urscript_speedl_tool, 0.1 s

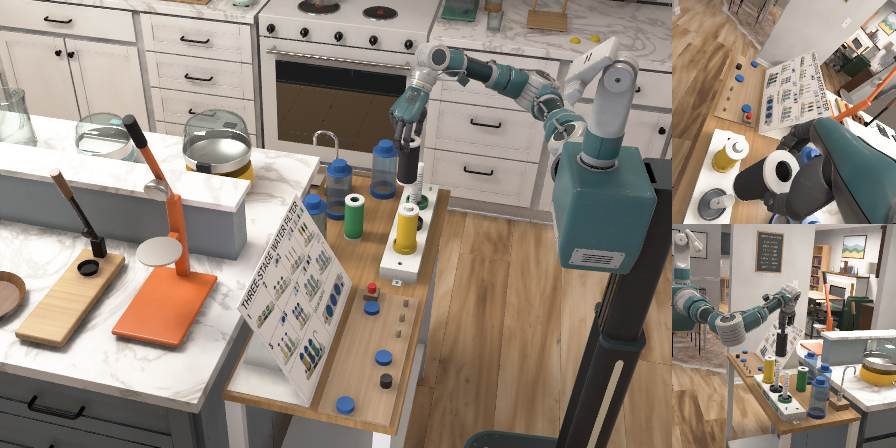R 206 1003 1681, -1 100 0, -57 -1 -82, 46, tips 15 13 124, 24 74 126, 6 75 125, -10 43 56, -22 41 51. Base. Camera 2185, 1 60 80, 100 -2 0

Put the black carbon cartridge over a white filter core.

speedl(in_tool([0.025, -0.072, 0.037, 0.00, 0.00, 0.00]), a=5)
rq_move(172)
set_thumb([0.000, 0.000, 0.000])
set_index([0.000, 0.000, 0.000])
set_middle([0.000, 0.000, 0.000])
set_ring([0.000, 0.000, 0.000])
set_little([0.000, 0.000, 0.000])
set_base([0.000, 0.000, 0.00])
